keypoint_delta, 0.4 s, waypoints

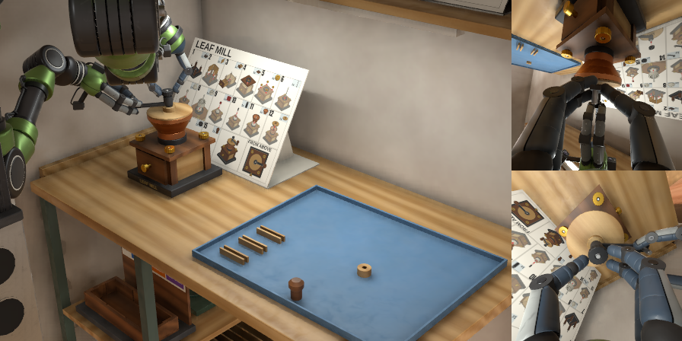R -228 645 1790, -4 100 -1, -97 -4 -23, 25, tips 0 -20 143, 12 23 147, -12 21 146. L -308 681 1779, 82 57 2, -2 0 100, 4, tips 0 12 145, 12 -7 146, -12 -10 145. Base. Camera 880, -1 44 90, 100 3 0

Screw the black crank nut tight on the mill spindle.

R500500503476499499527501492t500512496i500487496m500488497 L501501500499500496499500505t500494498i500505498m500505499 B500500500
